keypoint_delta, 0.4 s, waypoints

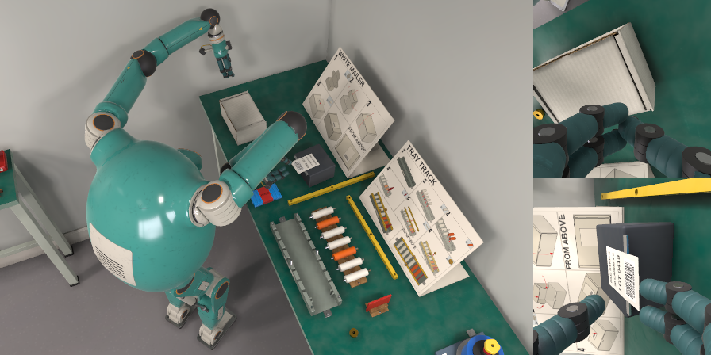R 37 1503 1136, 80 42 42, -37 91 -20, 26, tips 0 -22 145, 12 21 147, -12 21 146. L -177 1412 1531, 23 95 -21, 7 20 98, 0, tips 0 6 145, 12 -4 146, -12 -3 146. Base. Camera 1614, -2 81 59, 100 2 0

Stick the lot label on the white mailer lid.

R515530513498508496505490500t500504500i500495500m500494500 L500500500t500499500i500501499m500502499 B500500500
